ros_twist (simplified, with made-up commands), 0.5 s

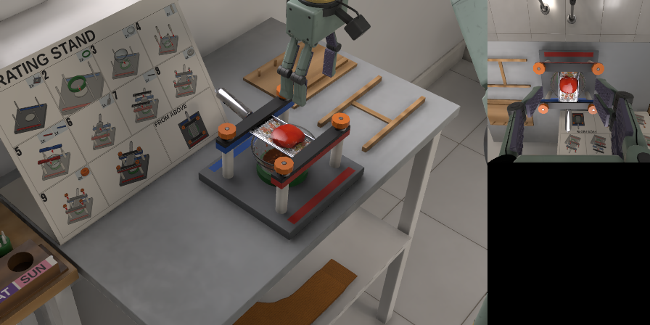R 482 234 251, 0 0 -100, -29 96 0, 80. Base. Camera -204 772 882, 63 -38 -68, -51 -86 0

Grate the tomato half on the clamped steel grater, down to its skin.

finished: true
